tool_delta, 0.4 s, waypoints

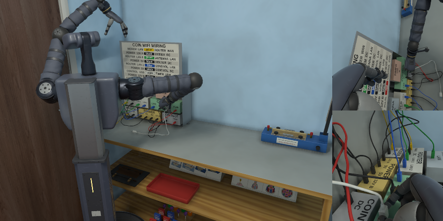R -18 701 1908, 25 71 66, -93 0 35, 3, tips 15 35 124, 16 60 125, 7 45 62, -10 43 56, -22 42 51. L -314 149 1768, -17 97 15, -98 -15 -15, 96, tips 15 12 123, 21 -106 124, 4 -106 125, -13 -107 122, -28 -104 102. Base. Camera 1599, -1 35 94, 100 3 0

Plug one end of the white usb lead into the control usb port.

R498498503500500500497t503524490i505476490m500499501r500500500l500500500 L500499500t500500500i500500500m500500500 B500500500
